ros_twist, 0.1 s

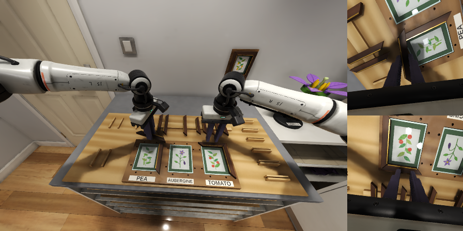R 463 -151 80, 0 -1 -100, 1 100 -1, 25. L 475 121 76, 0 0 -100, -95 30 -1, 19. Base. Head 3 43. Camera 153 3 501, 73 3 -68, 4 -100 0

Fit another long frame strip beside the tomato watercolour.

right_twist: {linear: {x: 0.173, y: 0.154, z: 0.001}, angular: {x: 0.00, y: 0.00, z: 0.00}}
right_gripper: {position: 0.025}
left_twist: {linear: {x: -0.092, y: 0.070, z: 0.001}, angular: {x: 0.02, y: -0.03, z: -1.50}}
left_gripper: {position: 0.008}
cmd_vel: {linear: {x: 0.000, y: 0.000}, angular: {z: 0.00}}
head: {pan: 0.00, tilt: 0.00}
